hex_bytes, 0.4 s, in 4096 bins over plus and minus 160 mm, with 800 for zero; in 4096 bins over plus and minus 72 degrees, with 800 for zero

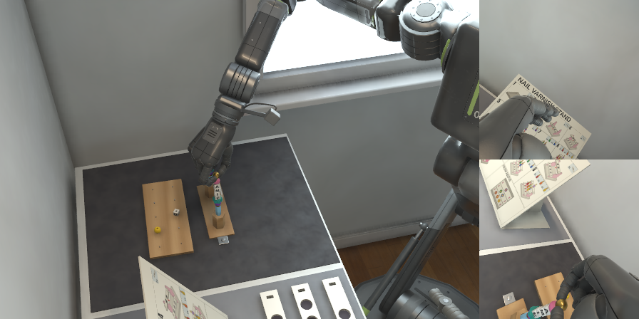R -56 930 866, 1 100 0, -63 0 -77, 2, tips 18 34 106, 19 57 108, 7 46 63, -10 42 56, -22 42 51. L 226 701 392, -64 18 75, 76 -1 65, 96, tips 15 12 123, 21 -106 124, 4 -106 125, -13 -107 122, -28 -104 102. Base. Camera 1088, 0 71 71, 100 0 0

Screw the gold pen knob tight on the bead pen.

7FB7EF800803805B81FFF800800800800800800800800800800800800800800800800800800800800800000800800800800800800800800800800800800800800800800800800
